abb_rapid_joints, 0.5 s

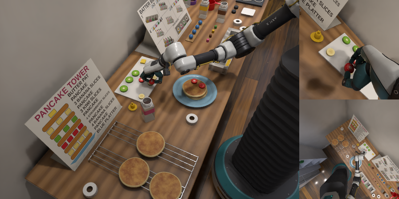R joints 16 27 80 0 -69 45, 501 -493 913, 1 -1 -100, 70 -72 2, 13, tips 17 26 107, 17 65 108, 6 43 72, -10 40 65, -21 39 58. Torso joints 455. Base. Camera 902 197 1760, -31 -55 -77, -85 53 -4
MoveAbsJ [16.0,26.7,79.9,-0.3,-68.5,44.6], vmax, fine, tool0;
g_MoveTo 13.3;
Set_thumb [17.3,25.8,106.8];
Set_index [17.4,65.0,108.2];
Set_middle [6.4,43.4,72.4];
Set_ring [-9.5,39.8,64.9];
Set_little [-21.3,39.1,58.4];
Set_torso [455.1];
Set_base [0.0,0.0,0.0];

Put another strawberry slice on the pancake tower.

MoveAbsJ [-4.2,22.5,110.8,-7.6,-83.1,54.5], vmax, fine, tool0;
g_MoveTo 11.6;
Set_thumb [17.2,26.2,106.3];
Set_index [17.4,62.8,107.4];
Set_middle [6.3,43.4,72.3];
Set_ring [-9.5,40.8,63.9];
Set_little [-21.2,39.1,58.3];
Set_base [-0.2,0.0,0.0];
